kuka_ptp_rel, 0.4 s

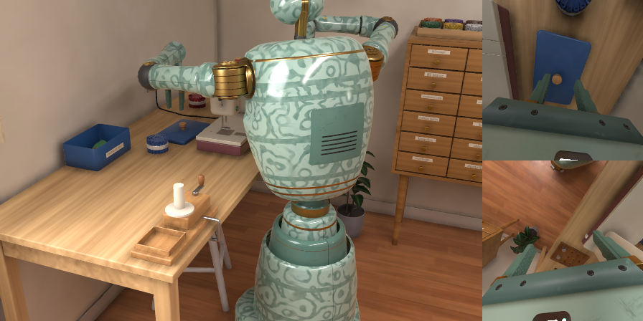R joints 120 52 -96 116 -114 112 -153, 464 -227 228, 0 0 -100, 1 100 0, 110. L joints 94 38 -80 75 119 -114 25, 613 262 126, 0 1 -100, 76 65 1, 46. Torso joints 224. Base. Camera -1334 834 804, 83 -37 -41, -40 -92 0

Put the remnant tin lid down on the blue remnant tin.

R: PTP_REL {A1 -0.02, A2 0.00, A3 -0.01, A4 -0.06, A5 0.00, A6 -0.01, A7 -0.05}
L: PTP_REL {A1 -1.44, A2 -1.72, A3 0.10, A4 -1.81, A5 -2.04, A6 1.64, A7 -0.99}
